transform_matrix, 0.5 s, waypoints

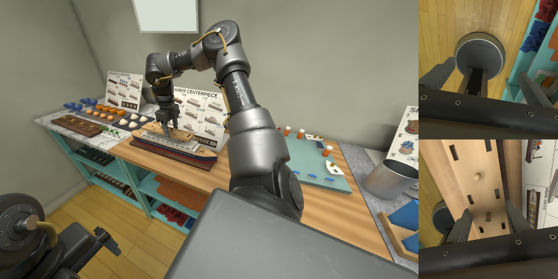R 509 -503 133, 0 0 -100, 6 -100 0, 57. L 317 -21 127, 0 0 -100, 0 -100 0, 110. Base. Head -63 35. Camera 90 -79 490, 37 -73 -58, -89 -45 0
right matrix: 0.998 0.058 -0.002 0.509 0.058 -0.998 -0.003 -0.503 -0.002 0.003 -1.000 0.133; gripper: 0.057
left matrix: 1.000 0.001 0.000 0.317 0.001 -1.000 0.001 -0.021 0.000 -0.001 -1.000 0.127; gripper: 0.110
base: 0.000 0.000 0.000
head: -1.099 0.619

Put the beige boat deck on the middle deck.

right matrix: 0.998 0.059 0.002 0.509 0.059 -0.998 -0.001 -0.503 0.002 0.001 -1.000 0.121; gripper: 0.047
left matrix: 1.000 0.001 0.001 0.317 0.001 -1.000 0.001 -0.021 0.001 -0.001 -1.000 0.127
